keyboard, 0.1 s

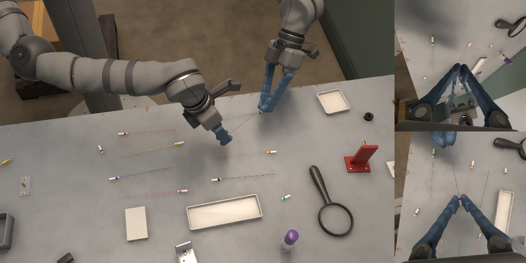R 68 860 506, 40 92 0, 45 -20 -87, 5. L 178 823 576, -26 79 -55, 33 -46 -82, 0. Camera 926, 0 85 52, 100 0 0

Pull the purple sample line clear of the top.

R> x5 L> d2 r1 w1
